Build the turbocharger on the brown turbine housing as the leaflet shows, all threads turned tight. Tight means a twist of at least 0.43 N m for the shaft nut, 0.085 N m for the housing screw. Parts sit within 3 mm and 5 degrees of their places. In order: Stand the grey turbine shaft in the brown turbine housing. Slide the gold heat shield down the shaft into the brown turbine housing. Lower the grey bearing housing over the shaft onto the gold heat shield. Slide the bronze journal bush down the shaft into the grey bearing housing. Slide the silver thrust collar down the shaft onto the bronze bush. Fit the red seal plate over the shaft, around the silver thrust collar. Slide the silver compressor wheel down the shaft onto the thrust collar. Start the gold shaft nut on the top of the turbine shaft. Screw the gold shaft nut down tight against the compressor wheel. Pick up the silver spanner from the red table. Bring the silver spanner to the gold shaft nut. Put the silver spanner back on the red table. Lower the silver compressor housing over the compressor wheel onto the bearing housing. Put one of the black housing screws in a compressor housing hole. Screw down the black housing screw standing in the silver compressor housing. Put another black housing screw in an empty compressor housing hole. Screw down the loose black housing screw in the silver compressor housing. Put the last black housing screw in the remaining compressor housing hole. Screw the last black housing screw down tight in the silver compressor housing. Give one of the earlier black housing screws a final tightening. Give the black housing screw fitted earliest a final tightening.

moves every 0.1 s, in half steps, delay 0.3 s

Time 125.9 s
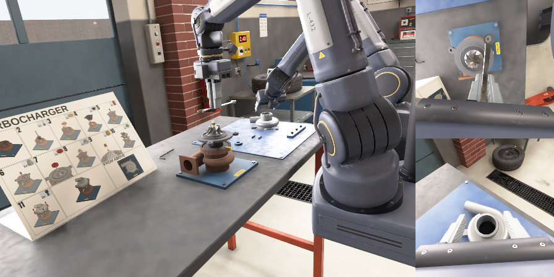C518 R558578571490564576599500513070e613480514 L507544462500600500552500415010e549464400

L525566519502524501500e501508533
L511572505503510499500
L504558500
L502534496500500500500
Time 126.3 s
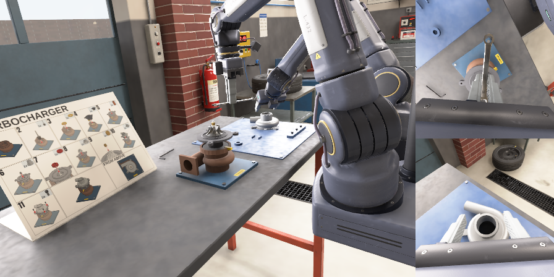C518 R558578571490564576599500513070e613480514 L517550471500600499518499402010e550465405

hold
hold
hold
hold
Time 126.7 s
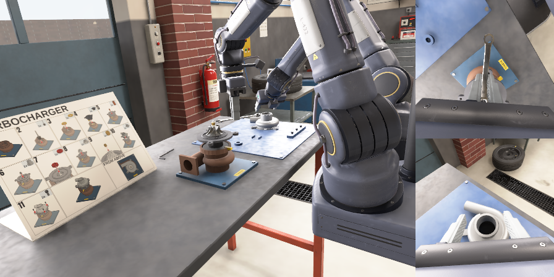C518 R558578571490564576599500513070e613480514 L518560472500600500516500401010e549466408

hold
L499500497
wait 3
L496500494500502500500
L490500492
L487500490
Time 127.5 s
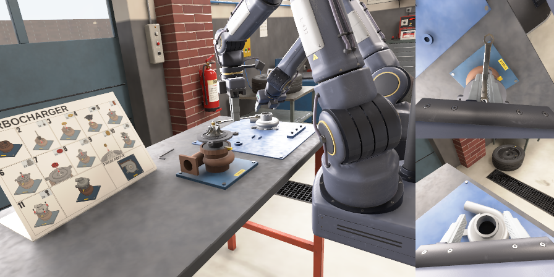C518 R558578571490564576599500513070e613480514 L518560472500600500516500401010e549467408

L486498492
L484498491
L486498492
L490498492
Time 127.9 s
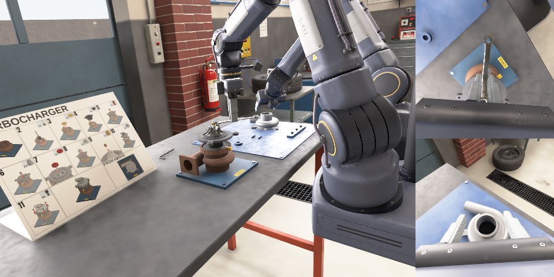C518 R558578571490564576599500513070e613480514 L516560470500600500515500401010e548467408

hold
hold
hold
L501498492500514500500
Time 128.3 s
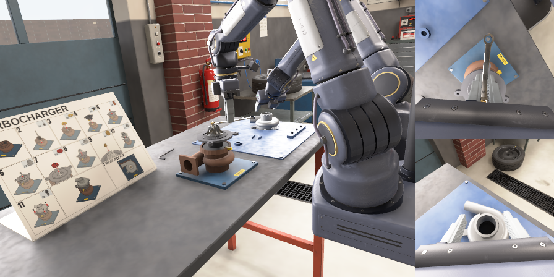C518 R558578571490564576599500513070e613480514 L514560469500600500515500401010e547467407

L502498486502526501500
L502498484502534501500
L501500483500534500500
L499500482499534502500
L499500482499534502500
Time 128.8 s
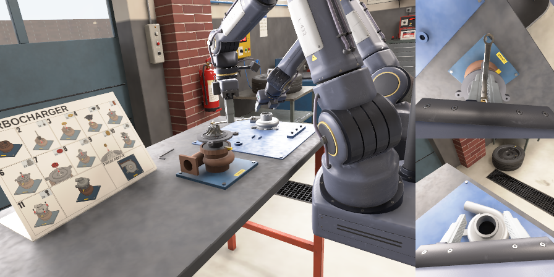C518 R558578571490564576599500513070e613480514 L514560468500600500504500400010e546466405

L499498487500524500500
L499498491
hold
hold
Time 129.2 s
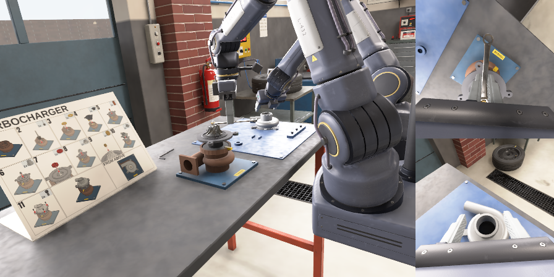C518 R558578571490564576599500513070e613480514 L514560465500600500484500401010e545466402

L500500504499486502500e508502516
L501500513499468502500
L500498520500454500500
L501498518501456498500
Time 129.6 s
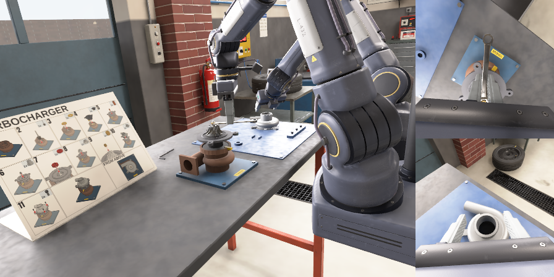C518 R558578571490564576599500513070e613480514 L514560465500600501482501402010e545466402

L507498514500470500500
L516500509
L521498507
L519494506
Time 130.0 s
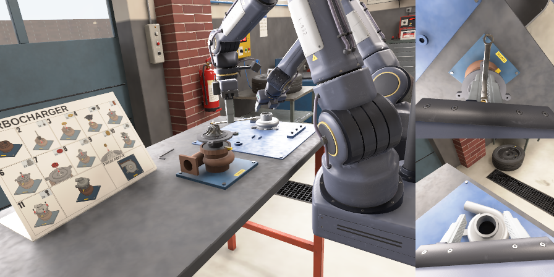C518 R558578571490564576599500513070e613480514 L514560469500600500511500401010e547467407

L512468503
L503440497501498498500
L490414487501488498500e510490472
L477410477500476500500
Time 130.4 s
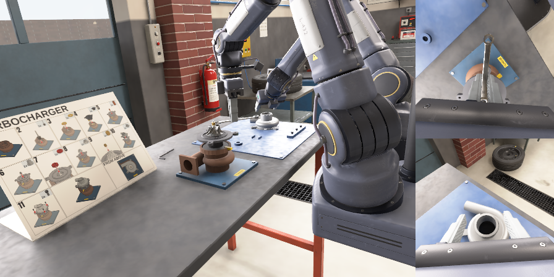C518 R558578571490564576599500513070e613480514 L517559471500600500513500401010e548466407

L458440461500458500500
L442478447500442500500
L435516443498434499500
L435530443500432500500
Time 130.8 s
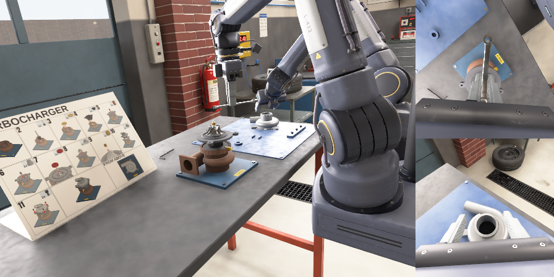C518 R558578571490564576599500513070e613480514 L514543468500600500524500403010e550464400

L434536440500432500500
L434536440500432500500e489504506
L435534443499434502500e488506514
L435536443499434502500e484508517
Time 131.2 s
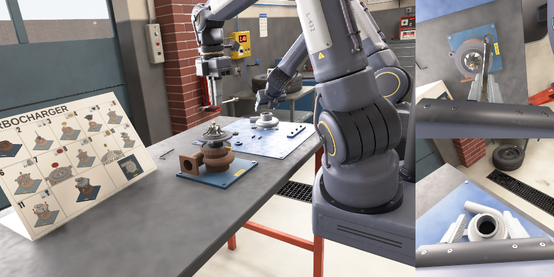C518 R558578571490564576599500513070e613480514 L501546457501600500565500424010e547464398

L434536440500432500500e477510519
L435536443500434500500
L435536443500432500500
L437534443500434500500
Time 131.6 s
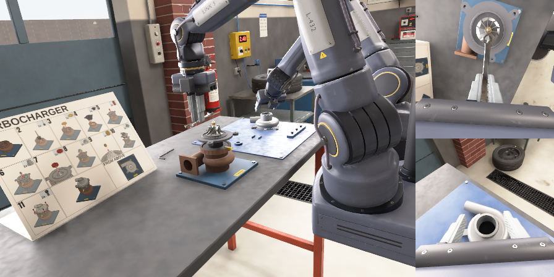C518 R558578571490564576599500513070e613480514 L488554445500600500593500462010e544466400

L436534441499434502500
L435534443499434502500
L437534443500434500500e457530530
L435536443500434500500e453534530
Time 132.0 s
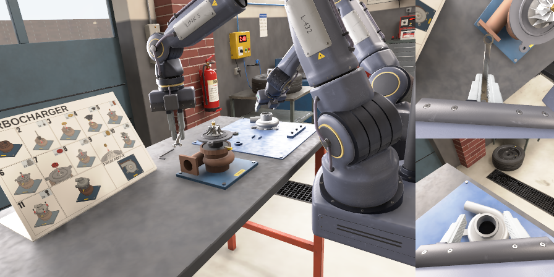C518 R558578571490564576599500513070e613480514 L474561434501600500599499510010e537469405

L435536443500434500500e451538525
L435536443501434503500e447540519
L437536443499434502500e446544516
L435538443500434500500e440550514
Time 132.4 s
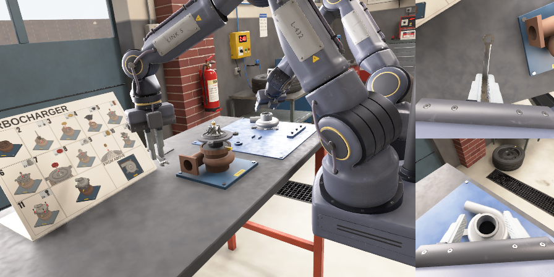C518 R558578571490564576599500513070e613480514 L460569422501600500584499554010e528476410

L438546446500438500500
L445558449502442501500
L458570461499454502500
L472576473499468502500
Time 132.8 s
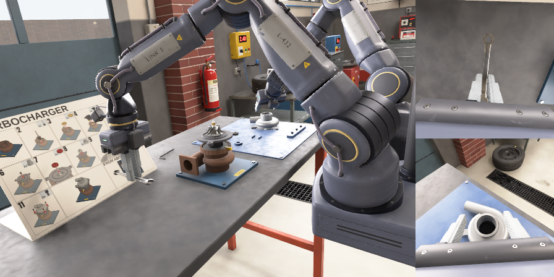C518 R558578571490564576599500513070e613480514 L447577411501600500550500586010e516486413

L484572487499484502500
L494558493502494501500
L501536498
L503516499
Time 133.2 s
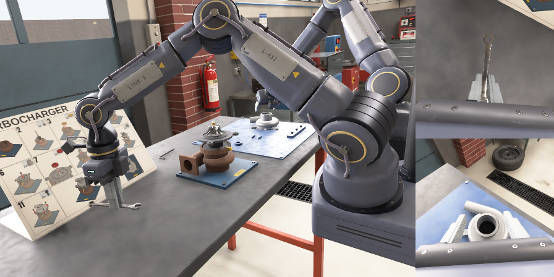C518 R558578571490564576599500513070e613480514 L439592404501600500523500597010e506496413

hold
hold
hold
hold
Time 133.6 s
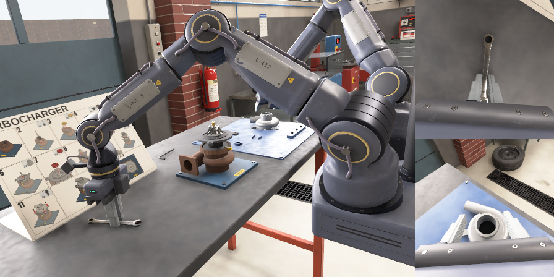C518 R558578571490564576599500513070e613480514 L438599404500600501522499598010e504499413

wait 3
L502498501500498500512
hold
hold
L503498499
hold
hold
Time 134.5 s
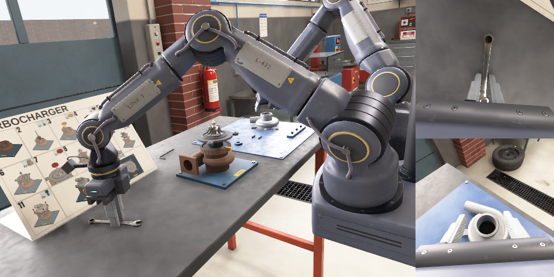C518 R558578571490564576599500513070e613480514 L438599404500600501521499598022e504499414

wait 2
L501484498
L501458498e514486504
L502430496
L500410489
L498398478
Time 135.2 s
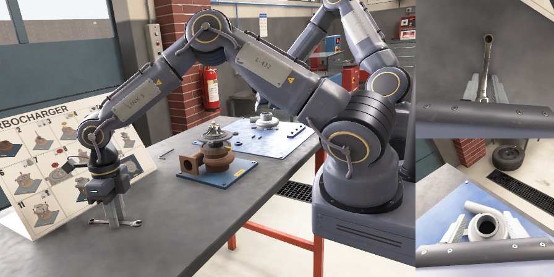C518 R558578571490564576599500513070e613480514 L438597404500600501521499598022e506497414

L496398468
L496412468
L496430474
L499454482e505494493
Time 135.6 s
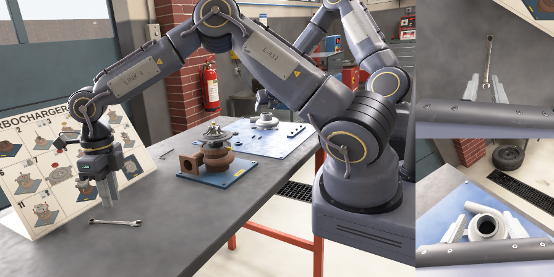C518 R558578571490564576599500513070e613480513 L438578401500600501521499598022e510489409

L501480492
hold
hold
hold
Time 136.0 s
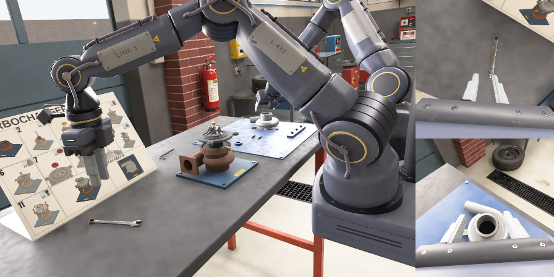C518 R558578571490564576599500513070e613480513 L437566396500600501521499598022e512487407

hold
hold
L503500499
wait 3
R503516499
R503534499
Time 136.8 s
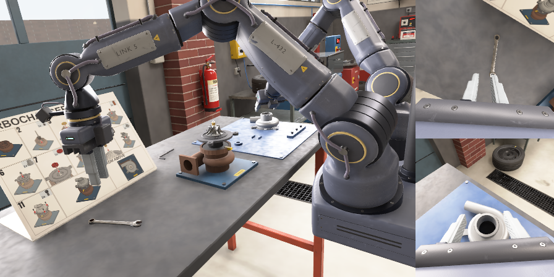C518 R558578571490564576599500513070e613480513 L437566396500600501521499598022e512487407

R505542498
R505538498
R503522497
hold
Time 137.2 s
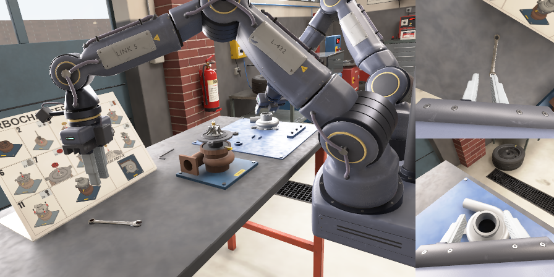C518 R558583571490564576599500513070e610483516 L437566396500600501521499598022e512487407

hold
R503498499500500500460
hold
hold
hold
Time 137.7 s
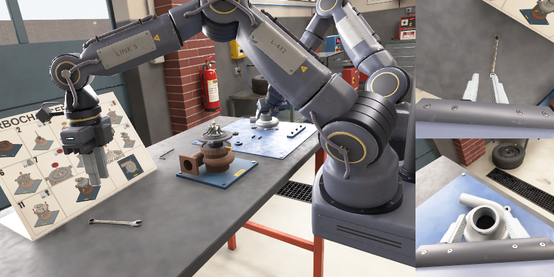C518 R558586571490564576599500513070e609484517 L437566396500600501521499598022e512487407

hold
hold
hold
hold
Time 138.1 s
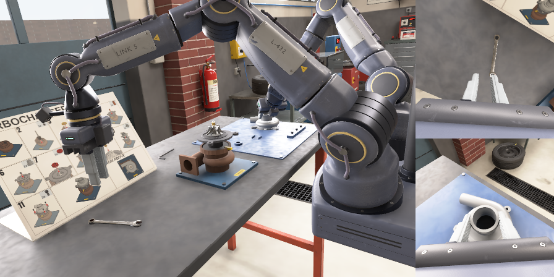C518 R558586571490564576599500513049e609484517 L437566396500600501521499598022e512487407

R499470497
R496440494500498500500
R486410477502492501500
R477404456502486501500
R462414434500478500500
R451432419500472500500
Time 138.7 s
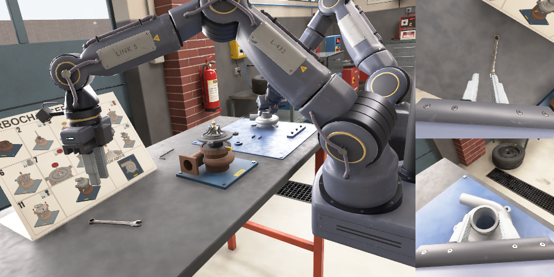C518 R558579570489565575599500514049e614479512 L437566396500600501521499598022e512487407

R444448407502466501500
R441454402502466501500
R442456400500466500500
R444456401500466500500
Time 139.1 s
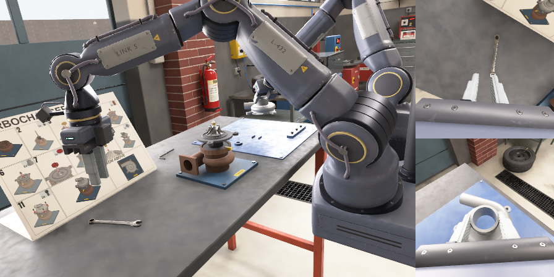C518 R549563556477565573595500530049e621472503 L437566396500600501521499598022e512487407

R446460401500466500500
R445458403502468501500
R443458403502468501500
R441456397499466502500
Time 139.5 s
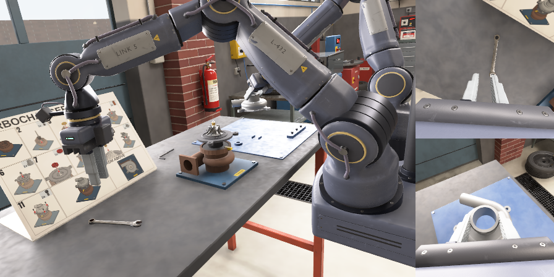C518 R537555536460565565585500552049e623469498 L437566396500600501521499598022e512487407

R445458399499466502500
R445458399500466500500
R445458399500466500500
R445458399500466500500
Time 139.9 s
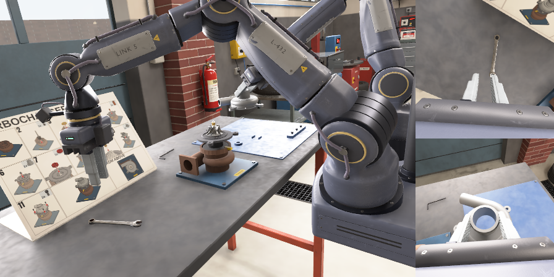C518 R525547515446565554571500571049e623467495 L437566396500600501521499598022e512487407

R447456400501466503500
R448456400501466503500
R448462400499466502500
R450474403500468500500
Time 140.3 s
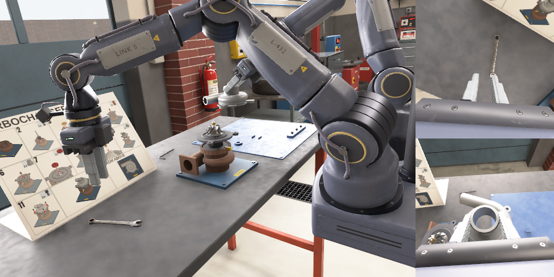C518 R514539495435565540552500585049e619467494 L437566396500600501521499598022e512487407

R458502415500472500500
R466532431499478502500
R482560460499486502500e448516506
R496572483
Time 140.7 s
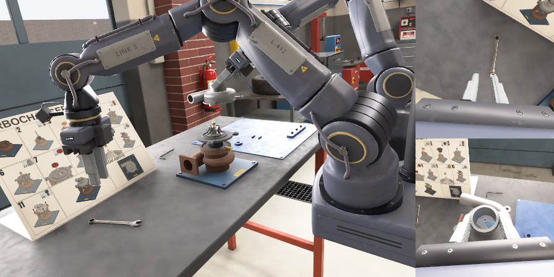C518 R503533475428565524531500595049e610469493 L437566396500600501521499598022e512487407

R503570497
R504556500
R504532500
hold
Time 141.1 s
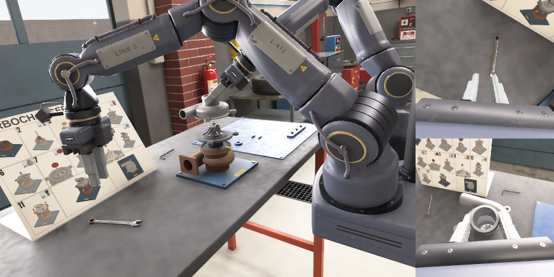C518 R499546467426564517523500597049e601472494 L437566396500600501521499598022e512487407

hold
hold
hold
hold
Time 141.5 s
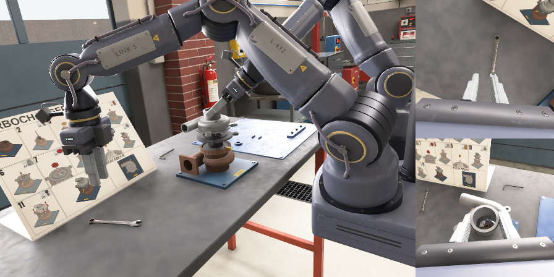C518 R499552467426565517523500597049e598473494 L437566396500600501521499598022e512487407

R504496502
R506496502
hold
R504496502
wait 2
R504506500
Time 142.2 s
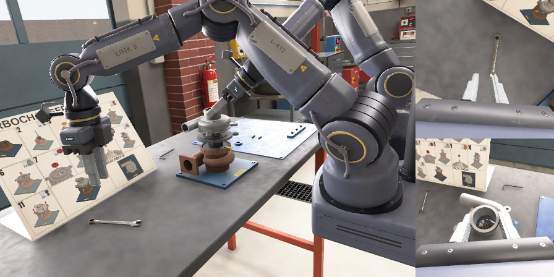C518 R499552468426565517523500597049e599473494 L437566396500600501521499598022e512487407

R504516500
R504520500
R504516500
R504512500
R504508500
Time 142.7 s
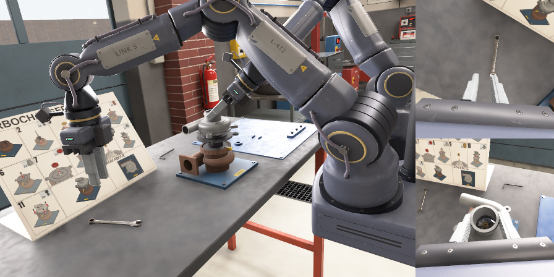C518 R499555467426565517523500597049e597473494 L437566396500600501521499598022e512487407

R504504502
R502500501
hold
hold
